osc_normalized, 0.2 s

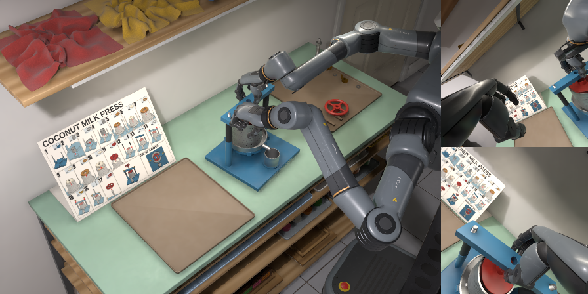R 629 156 1033, 1 1 -100, 100 -7 1, 34, tips 17 21 123, 26 71 125, 6 71 125, -13 42 56. L 490 399 1162, 34 0 -94, -94 0 -34, 24, tips 17 -18 124, 26 -74 125, 6 -44 75, -13 -40 66. Base. Camera -144 1377 2236, 42 -57 -70, -81 -59 0

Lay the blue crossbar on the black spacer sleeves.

[0.001, 0.000, -0.012, 0.000, 0.000, 0.000, 0.33, -0.017, -0.169, 0.045, 0.006, 0.079, 0.018, 0.000, 0.085, 0.026, 0.000, 0.000, 0.000, 0.000, 0.000, 0.000, 0.000, 0.000, 0.000, 0.49, 0.000, 0.000, 0.000, 0.000, 0.000, 0.000, 0.000, 0.000, 0.000, 0.000, 0.000, 0.000, 0.000, 0.000, 0.000]
